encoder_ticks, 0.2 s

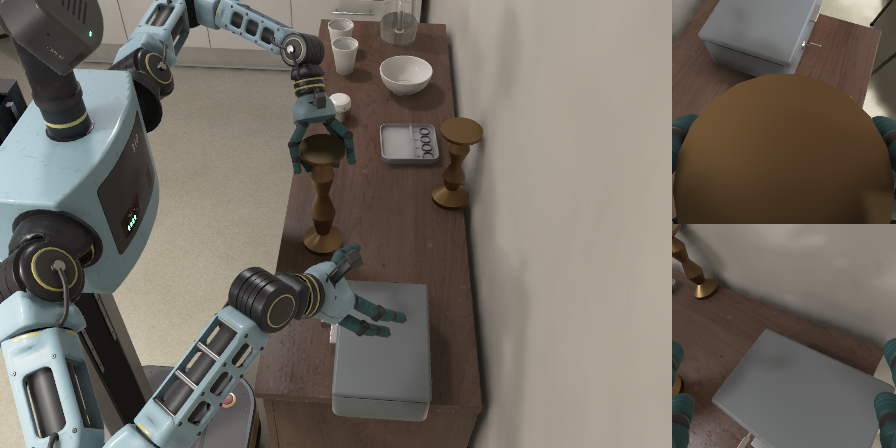R joints 42 60 -35 129 -114 57 -61, 505 -121 289, 60 56 -57, 55 -80 -22, 112, tips 19 -66 131, 19 66 131, -19 66 131, -19 -66 131. L joints 34 95 -37 126 -58 54 -138, 405 229 238, 22 -63 -74, -94 -34 0, 93, tips 18 55 131, 19 -54 132, -19 -29 132, -19 27 131. Torso joints 718. Camera 498 -719 1052, -5 69 -72, 100 7 0
2523,2731,1646,3515,756,2700,1355,112,19,-66,131,19,66,131,-19,66,131,-19,-66,131,2439,3130,1629,3486,1386,2660,481,93,18,55,131,19,-54,132,-19,-29,132,-19,27,131,718

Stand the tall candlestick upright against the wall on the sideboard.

2523,2730,1645,3514,756,2700,1354,112,19,-66,131,19,66,131,-19,66,131,-19,-66,131,2439,3128,1629,3485,1384,2661,481,94,18,55,131,19,-55,131,-19,-16,132,-19,28,131,718
